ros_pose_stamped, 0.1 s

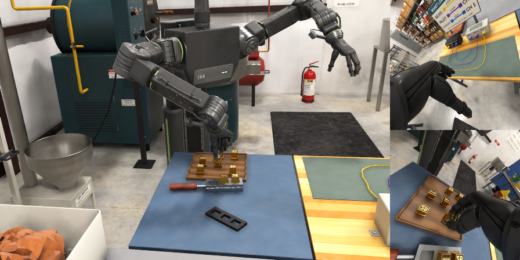R 449 -223 89, -1 -5 -100, -58 81 -4, 13, tips 12 24 104, 20 50 106, 6 50 105, -8 34 48, -18 34 43. L 502 306 289, 0 0 -100, -100 0 0, 81, tips 13 10 103, 18 -89 104, 3 -89 105, -11 -90 102, -24 -88 86. Base. Camera 1324 -850 598, -79 49 -37, 54 84 -4
right_pose: {position: {x: 0.4495, y: -0.2231, z: 0.0886}, orientation: {x: 0.306, y: -0.952, z: 0.023, w: 0.011}}
right_gripper: {position: 0.0132}
right_thumb: {thumb_x: 0.0125, thumb_y: 0.0244, thumb_z: 0.1041}
right_index: {index_x: 0.0197, index_y: 0.0499, index_z: 0.1056}
right_middle: {middle_x: 0.0056, middle_y: 0.0504, middle_z: 0.1051}
right_ring: {ring_x: -0.0082, ring_y: 0.0344, ring_z: 0.0480}
right_little: {little_x: -0.0180, little_y: 0.0343, little_z: 0.0434}
left_pose: {position: {x: 0.5023, y: 0.3057, z: 0.2888}, orientation: {x: 0.707, y: -0.707, z: 0.000, w: 0.001}}
left_gripper: {position: 0.0806}
left_thumb: {thumb_x: 0.0126, thumb_y: 0.0103, thumb_z: 0.1033}
left_index: {index_x: 0.0178, index_y: -0.0890, index_z: 0.1043}
left_middle: {middle_x: 0.0033, middle_y: -0.0895, middle_z: 0.1053}
left_ring: {ring_x: -0.0106, ring_y: -0.0901, ring_z: 0.1021}
left_little: {little_x: -0.0236, little_y: -0.0879, little_z: 0.0858}
base: {forward: 0.0000, left: 0.0000, turn_left: 0.000}

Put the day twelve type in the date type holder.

right_pose: {position: {x: 0.4563, y: -0.2307, z: 0.0910}, orientation: {x: 0.136, y: -0.990, z: 0.031, w: 0.021}}
right_gripper: {position: 0.0004}
right_thumb: {thumb_x: 0.0144, thumb_y: 0.0393, thumb_z: 0.0992}
right_index: {index_x: 0.0182, index_y: 0.0411, index_z: 0.1026}
right_middle: {middle_x: 0.0050, middle_y: 0.0436, middle_z: 0.1023}
right_ring: {ring_x: -0.0088, ring_y: 0.0349, ring_z: 0.0476}
right_little: {little_x: -0.0176, little_y: 0.0340, little_z: 0.0436}
left_pose: {position: {x: 0.5023, y: 0.3059, z: 0.2891}, orientation: {x: 0.708, y: -0.707, z: 0.000, w: 0.000}}
